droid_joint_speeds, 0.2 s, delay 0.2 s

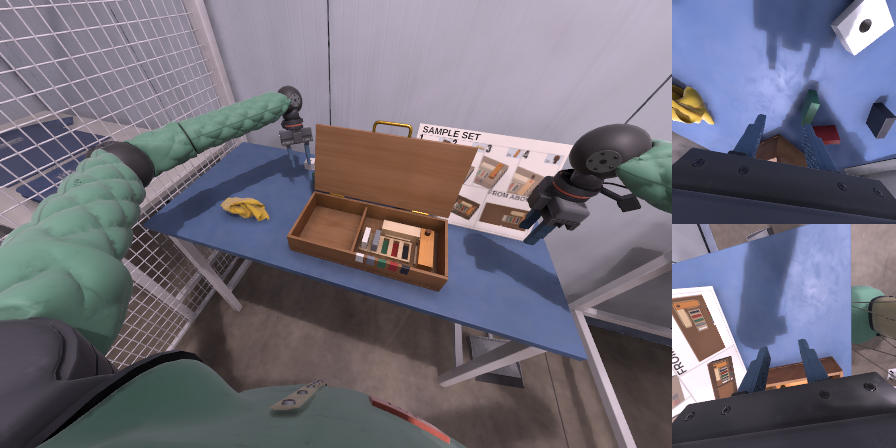R joints 75 74 -71 131 89 -96 152, 566 -364 179, 0 0 -100, -99 11 0, 40. L joints 76 45 -75 83 97 -100 70, 847 297 108, -27 -17 -95, 53 -85 0, 50. Torso joints 681. Base. Head 12 48. Camera 141 15 588, 65 14 -74, 20 -98 0

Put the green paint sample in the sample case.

[0.00, 0.00, 0.00, 0.00, 0.00, 0.00, 0.01, 0.64, -0.06, -0.08, -0.01, -0.05, -0.03, 0.07, 0.04, 0.55, 0.001, 0.000, 0.000, 0.00, 0.00, 0.00]
